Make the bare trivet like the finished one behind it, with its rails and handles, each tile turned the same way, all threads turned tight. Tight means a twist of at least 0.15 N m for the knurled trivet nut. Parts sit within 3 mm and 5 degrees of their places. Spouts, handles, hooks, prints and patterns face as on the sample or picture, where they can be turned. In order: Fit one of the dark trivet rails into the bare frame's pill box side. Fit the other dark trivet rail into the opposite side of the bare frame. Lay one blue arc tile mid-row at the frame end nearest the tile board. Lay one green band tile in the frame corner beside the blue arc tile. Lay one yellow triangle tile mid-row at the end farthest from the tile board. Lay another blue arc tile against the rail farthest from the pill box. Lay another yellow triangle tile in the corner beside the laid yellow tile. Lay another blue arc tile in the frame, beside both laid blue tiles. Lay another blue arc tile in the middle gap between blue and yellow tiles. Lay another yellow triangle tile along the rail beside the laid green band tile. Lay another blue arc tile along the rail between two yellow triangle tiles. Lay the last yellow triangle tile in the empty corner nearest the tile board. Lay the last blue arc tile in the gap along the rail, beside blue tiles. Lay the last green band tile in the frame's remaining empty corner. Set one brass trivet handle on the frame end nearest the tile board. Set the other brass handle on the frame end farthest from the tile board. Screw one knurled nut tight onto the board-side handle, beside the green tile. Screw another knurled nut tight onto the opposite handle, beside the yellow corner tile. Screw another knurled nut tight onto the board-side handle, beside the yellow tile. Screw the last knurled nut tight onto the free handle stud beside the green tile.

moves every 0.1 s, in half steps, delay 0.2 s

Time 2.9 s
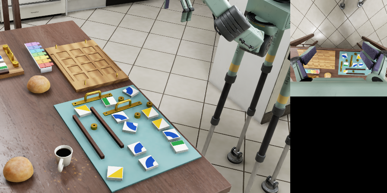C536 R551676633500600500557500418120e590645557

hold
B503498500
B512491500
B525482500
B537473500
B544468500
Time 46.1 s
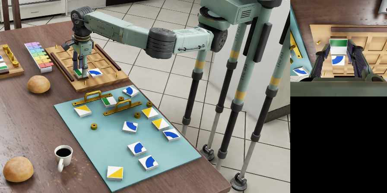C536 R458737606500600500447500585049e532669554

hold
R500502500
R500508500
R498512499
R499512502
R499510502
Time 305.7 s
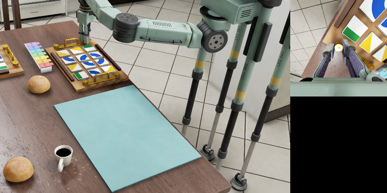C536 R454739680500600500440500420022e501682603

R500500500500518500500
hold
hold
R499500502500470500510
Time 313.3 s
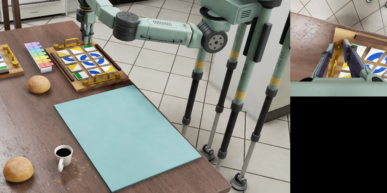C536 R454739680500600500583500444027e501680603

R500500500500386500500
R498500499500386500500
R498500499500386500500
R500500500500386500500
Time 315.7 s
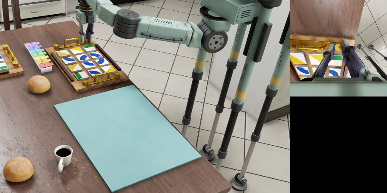C536 R454739680500600500592500540022e501678603

R499500502502616501500
R501500503500616500500
R501500503500618500500
R501500503500618500500
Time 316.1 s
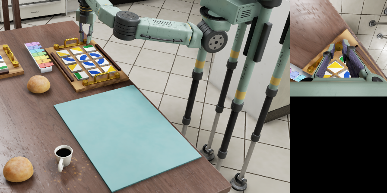C536 R454739680500600500592500461022e501680603

R502500501500616500500
R502500501500614500500
R502500501500600500500
R502500501500584500500
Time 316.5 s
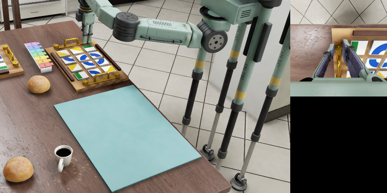C536 R454739680500600500526500403022e501681603

R502500501501562498500
R502500501501546498500
R502500501500536500500
R500500500500526500500
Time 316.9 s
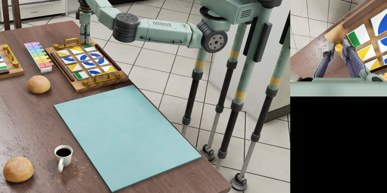C536 R454739680501600500489500401022e501682603

R500500500500514500500
R500500500500506500500
hold
hold
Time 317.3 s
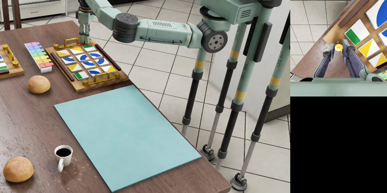C536 R454739680500600500477500403022e501682603

R500500500500514500500
R500500500500528500500
R500500500500536500500
R500500500500534500500
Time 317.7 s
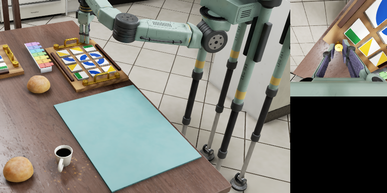C536 R454739680500600500466500406022e501682603

R500500500500522500500
R499500502500512500500
hold
hold
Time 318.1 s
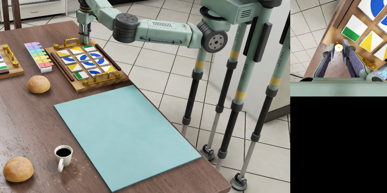C536 R454739680500600500454500411022e501682603

R500500500500514500500
R500500500500526500500
R500500500500534500500
R500500500500534500500
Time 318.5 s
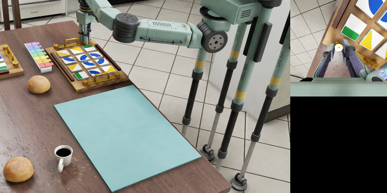C536 R454739680500600500447500415022e501682603

R500500500500524500500
hold
hold
R500500500502472501510
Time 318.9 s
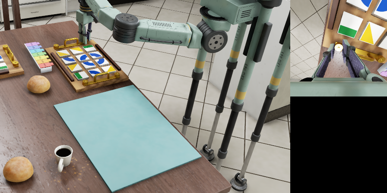C536 R454739680500600500434500425022e501682603

R500500500502442501506
R500500500500416500500e501502498
R500500500498400499500
R500500500500392500500
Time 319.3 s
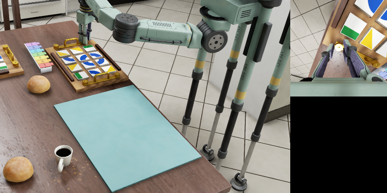C536 R454739680500600500462500407028e501682602

R500500500500394500500
R500500500500392500500
R500500500500394500500
R498500499500408500500
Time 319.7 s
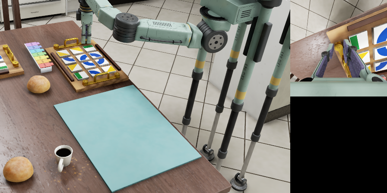C536 R454739680500600500546500411028e501681603

R498500499500430500486
R500500500500486500500
R502500501500542500500
R500498500500586500500
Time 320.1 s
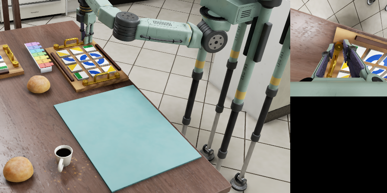C536 R454739680500600500574500433023e501680603

R500498500500606500500
R500500500500600500500
R502500501500584500500
R500500500500564500500
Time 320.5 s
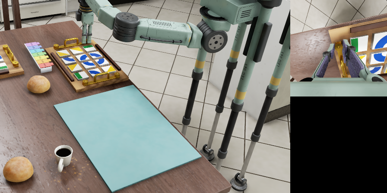C536 R454739680500600500519500402023e501681603

R500500500500548500500
R500500500500528500500
R500500500500516500500
R500500500500510500500
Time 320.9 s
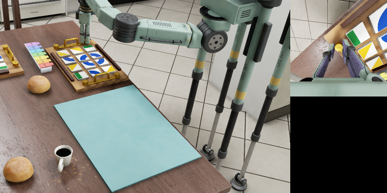C536 R454739680500600500483500401022e501682603

R500500500500508500500
R502500501500506500500
R502500501500506500490
hold
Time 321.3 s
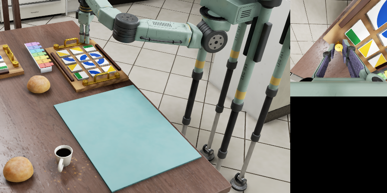C536 R454739680500600500479500402022e501682603

hold
hold
hold
R500500500500516500500
R500500500500528500500
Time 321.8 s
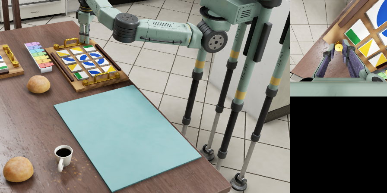C536 R454739680500600500477500403022e501682603

R500500500500536500500
R500500500500536500500
R500500500500524500500
hold
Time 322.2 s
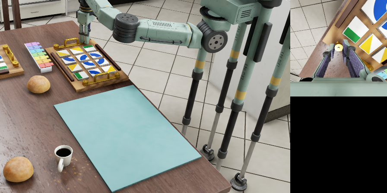C536 R454739680500600500456500410022e501682602

R500500500500504500500
hold
hold
R500500500500514500500
R500500500500528500500
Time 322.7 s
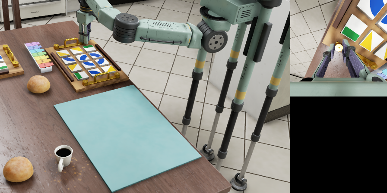C536 R454739680500600500454500411022e501682602

R500500500500536500500
R500500500500534500500
R500500500500522500500
R500500500500510500500
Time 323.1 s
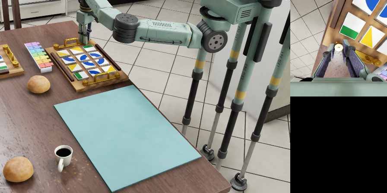C536 R454739680500600500437500422022e501682602

hold
hold
R500500500500472500510
R500500500500442500506
